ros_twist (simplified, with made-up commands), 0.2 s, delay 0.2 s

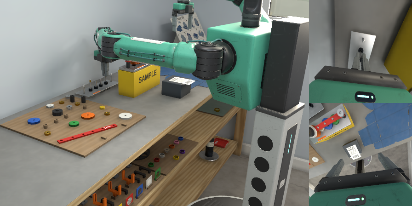R 489 -112 1184, 0 0 -100, 0 -100 0, 110. L 771 161 932, 0 -1 -100, -97 -24 0, 7. Base. Camera -630 1278 1496, 63 -68 -38, -72 -69 3

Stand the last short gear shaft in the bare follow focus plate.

right_twist: {linear: {x: 0.000, y: 0.000, z: 0.000}, angular: {x: 0.00, y: 0.00, z: 0.00}}
right_gripper: {position: 0.110}
left_twist: {linear: {x: 0.002, y: -0.006, z: -0.011}, angular: {x: 0.00, y: 0.00, z: 0.00}}
left_gripper: {position: 0.000}
cmd_vel: {linear: {x: 0.000, y: 0.000}, angular: {z: 0.00}}
